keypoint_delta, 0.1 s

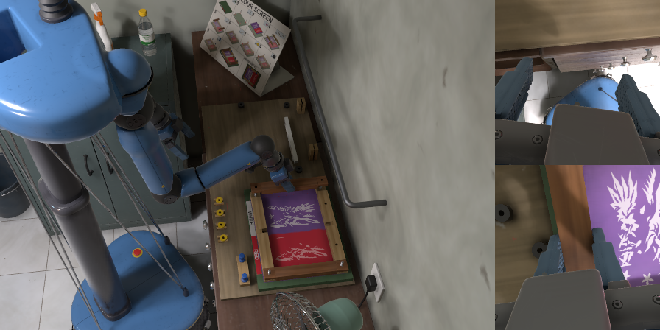R 138 1458 1112, 42 91 6, 13 0 -99, 33. L -216 1441 1270, 56 82 -8, -14 1 -99, 94. Base. Camera 1547, 0 77 63, 100 0 0

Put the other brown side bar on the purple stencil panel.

R500509501500501492498500508 L500500500500500500500500500 B500500500
